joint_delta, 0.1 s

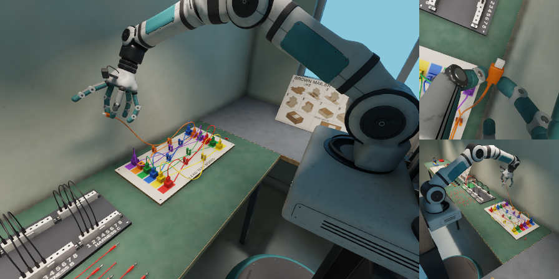R joints 0 54 59 33 67 24, 770 128 1030, 5 49 -87, 80 -53 -26, 55, tips 0 -15 149, 112 -36 129, 13 10 147, -44 61 147, -54 -18 147. Torso joints 735. Base. Camera 162 532 1367, 41 -74 -54, -85 -52 7

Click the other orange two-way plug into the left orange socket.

R502519471501507502485t500505498i499501501m497494497r500500500l500500500
